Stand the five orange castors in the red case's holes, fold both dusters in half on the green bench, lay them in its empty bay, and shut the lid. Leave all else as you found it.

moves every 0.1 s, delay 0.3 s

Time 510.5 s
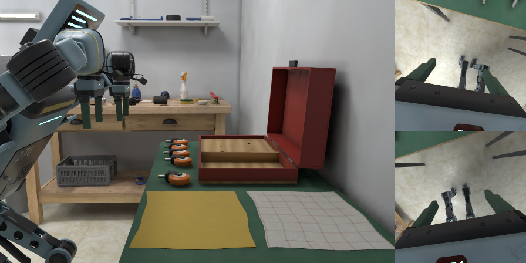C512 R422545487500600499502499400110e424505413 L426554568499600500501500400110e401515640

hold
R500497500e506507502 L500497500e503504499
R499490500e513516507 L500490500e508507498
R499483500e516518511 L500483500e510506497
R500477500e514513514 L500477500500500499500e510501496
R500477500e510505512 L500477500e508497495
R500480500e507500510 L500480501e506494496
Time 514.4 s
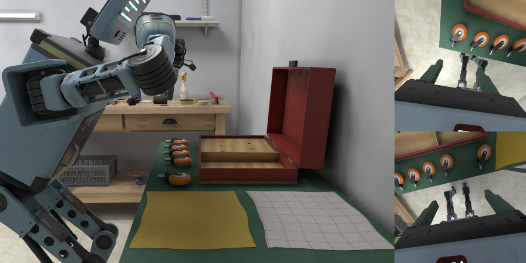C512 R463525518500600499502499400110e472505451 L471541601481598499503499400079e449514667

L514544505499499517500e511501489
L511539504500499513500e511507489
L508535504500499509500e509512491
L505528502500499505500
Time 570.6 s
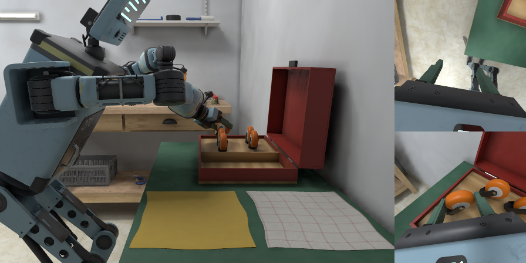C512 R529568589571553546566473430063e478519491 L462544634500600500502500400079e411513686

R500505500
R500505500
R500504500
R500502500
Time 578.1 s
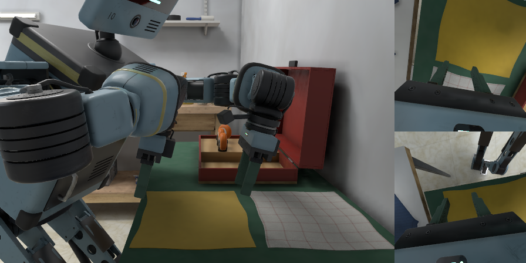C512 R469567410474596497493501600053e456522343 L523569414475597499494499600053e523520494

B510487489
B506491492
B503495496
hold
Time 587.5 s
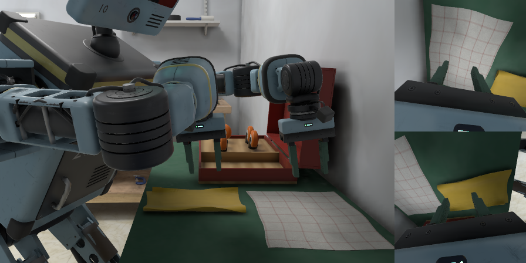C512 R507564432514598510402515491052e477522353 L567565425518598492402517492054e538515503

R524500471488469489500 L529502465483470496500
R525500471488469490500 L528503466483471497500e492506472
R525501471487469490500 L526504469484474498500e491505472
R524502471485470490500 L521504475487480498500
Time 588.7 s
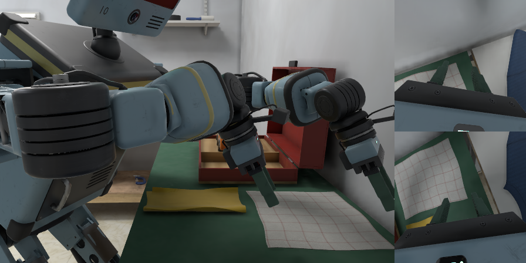C512 R537566396548588499493502400052e464519336 L592568396543587475448501414054e532521478

hold
hold
hold
R501508502 L500507501
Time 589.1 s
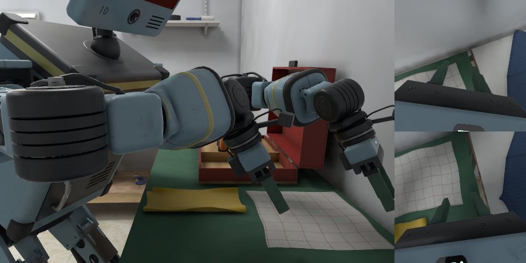C512 R538567395549587498499499400052e463520336 L592568396544586475449501414054e532521478

R501517503 L498517503501500500500
R501528505501501499500 L496529504502501501500
R500536507502501499500 L495537505
R500536507 L496537504501501500500
R500531505 L497532503501501500500
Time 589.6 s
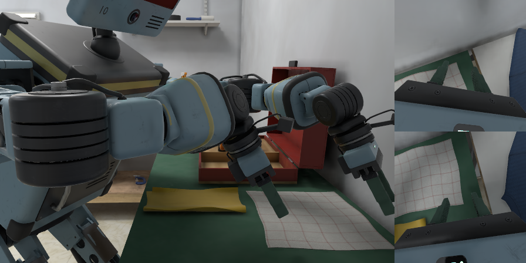C512 R538570395549587498499499400052e464521336 L591571396544586475449502414054e532523479

R500522503501500500500 L497522502e500508500
R500514501 L498514501
R500507500 L500507500
R500504500 L500505500
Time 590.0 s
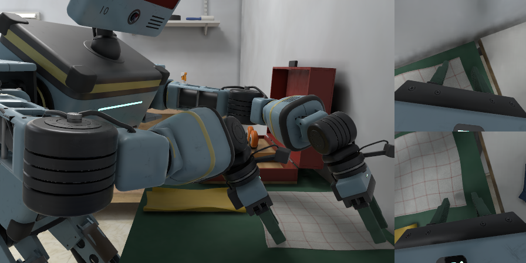C512 R539585398550587499498501400052e465530338 L590586398543587476447503415054e532531480

hold
hold
hold
hold
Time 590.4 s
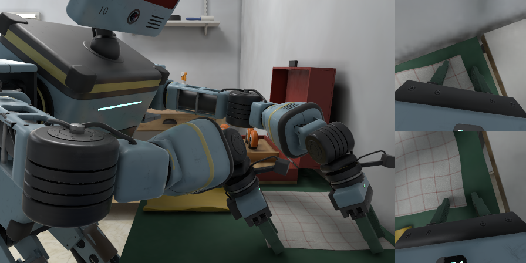C512 R538589398550586500498501400052e465532338 L589590398543587476447503415054e532532480

R500503500 L501503500
L501504500
R500504500
R500504504 L503504503
R500504507500500500481 L505504506500500501480
R500504511 L506504509
R500504511500500501471 L507503510500500500467
R500504508 L505504507
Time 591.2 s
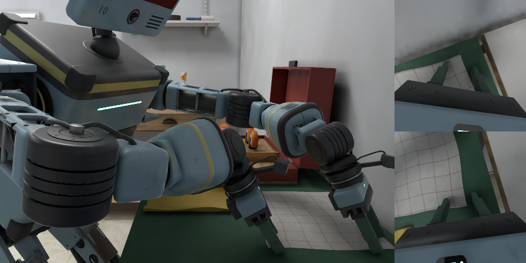C512 R538589398551586500497501400052e465533338 L589590398543587476447503415053e532532481

R500504504499500501490 L503504503500500501490
R500504503500500501492 L502504502500500501492
R500503501500500501495 L501504501500500501494
hold
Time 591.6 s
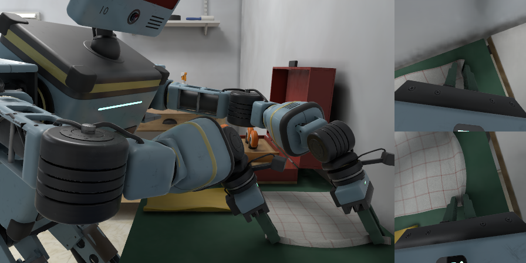C512 R539589403551586500497502400015e467533341 L592590402543587476447504415016e533533484

hold
R500503498499500501500 L500503497
R500501496 L500502494499500501500
R500498493499500502500 L500499492498500500500
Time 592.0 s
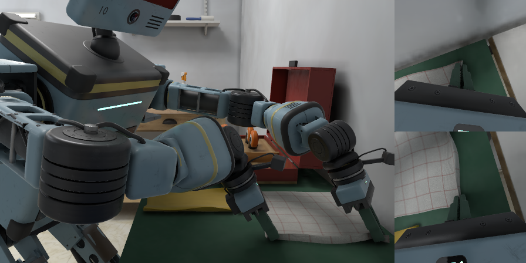C512 R539589403551586500497502400003e468533341 L592590403543587477447504415004e534533484

R500493491498500502500 L500494492498500500500
R500486497498499501500 L500486496498499500500
R500480506499497500500 L500478505499497500500
R501474516499495500500 L500474516499495500500
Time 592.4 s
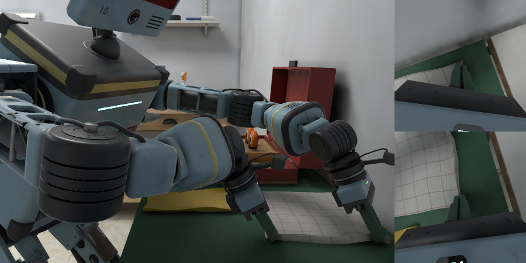C512 R539588401550587499497500400002e467532340 L592589401543587476447502415003e533532482

R501471524499494501500 L500471524499494500500
R502471530500493501500 L500471530500493500500
R502471534500492500500 L500471534500492500500e508481533
R501472537500492500500 L500473538500492500500
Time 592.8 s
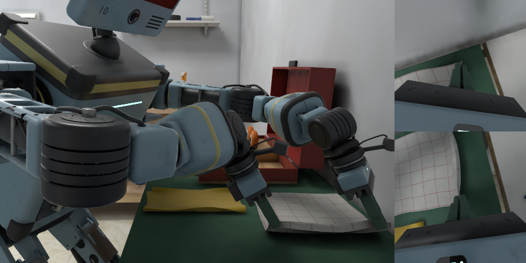C512 R539579405549587500503498400002e470526343 L592580405544587476452501412003e536527490

R500475540500492500500 L500475541501492501500
R501483542500491500500 L501483541501491501500
R501492541500490500500 L501492541500490500500
R500504539501489500500 L501505540500489500500e501500530
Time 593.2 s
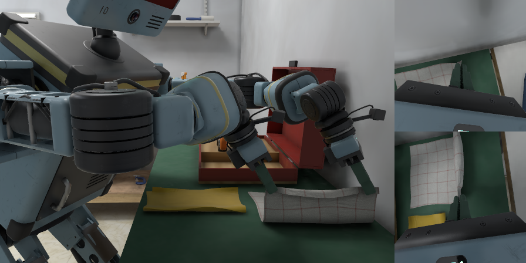C512 R540566421549587505514498401002e477519352 L592567420547586482462500407003e539520505

R500514538501489500500 L500515537500489500500e499503529
R500523533500490500500 L500523532500490500500
R500527528500491500500 L501527528500491501500
R499531521500493500500 L500532522501493501500
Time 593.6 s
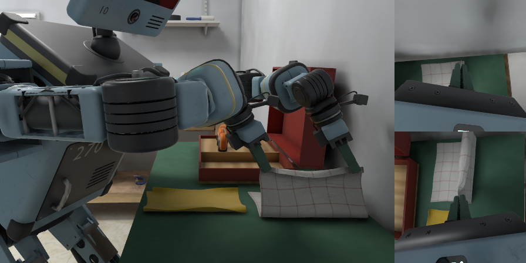C512 R540564436547587512528498404002e482519361 L592565436549587488475500403003e539520515

R499531517500494499500 L500532517501494500500
R499529514501494500500 L501529514500495500500
R499525511501495500500 L500524510500496500500e499508505
R500517507500497500500 L500517507500497500500
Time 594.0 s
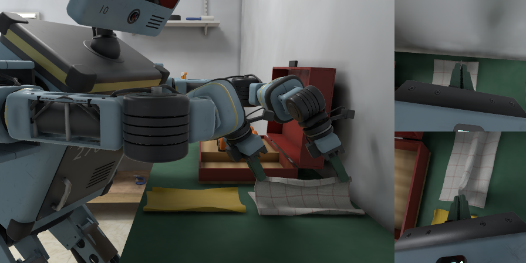C512 R540577450545587518541498409002e485527370 L592578449549587495489501401003e538526525

R499511504500498500527 L500511505500498500527
R500505502
hold
R500500500 L501500499
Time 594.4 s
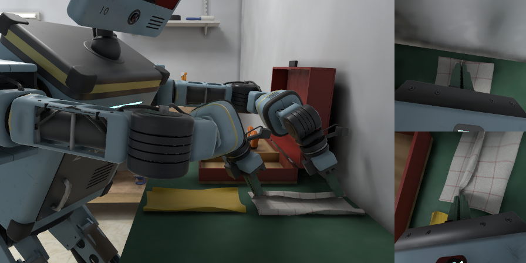C512 R540586454544587522546499411002e486532372 L592587453549587498495501400003e538529526

hold
hold
R500500501 L499500501
R500500505502500500500 L499500506502500500500
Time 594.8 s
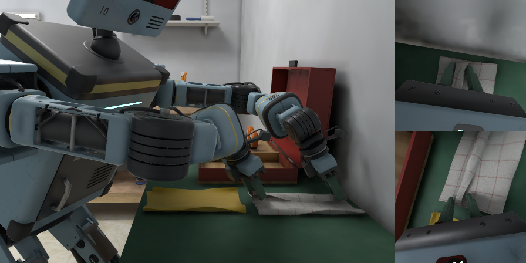C512 R540587454544587522547499412029e486532372 L592588454549587498495501400030e538530527

R500501511505500500500 L500501512505500500500
R501501519509500500500 L501502519509500500500
R501501526512500500500 L501501526512500500500
R500497527512500500500 L500497527513500500500
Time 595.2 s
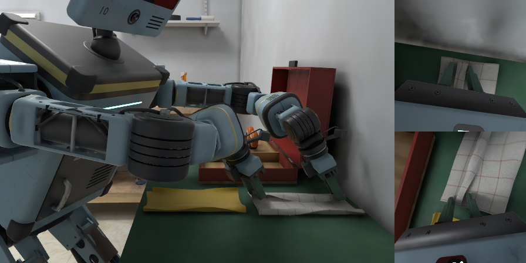C512 R540588457544586525547502412029e486534373 L592589456549587501495504400030e538529528

R500490525511500500500 L500490525511500500500
R500476517508500499500 L500476518508500500500e500484504
R500465510505500499500 L500464510505500500500e500479503
R500466505503500500500 L500466505503500500500e500483501
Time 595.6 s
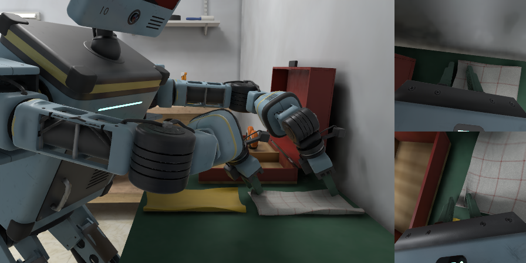C512 R540587467543582538547515413029e486538375 L592588466550586515495520402030e538528529

R500475502 L500476503e500488500
R501486501 L501487501e500494500
L500496500
R500500500
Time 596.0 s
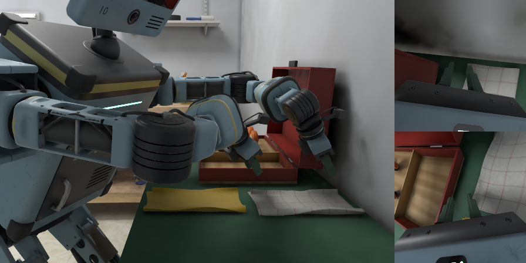C512 R540574471544578544547521414029e487534376 L592575470550584520495526404030e537521531

hold
R500500499500501500523 L500500499500500500523
R500498495499502502500 L500498495499499501500
R500494489497503503500 L500495489498499502500
R500490479495507506500 L500491479496499504500
